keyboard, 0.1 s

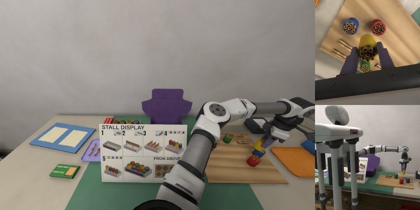R 550 471 326, -1 100 0, -61 -1 -79, 38. Base. Camera 1482, 0 58 81, 100 0 0

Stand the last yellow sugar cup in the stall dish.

> a9 w22 q3 x4
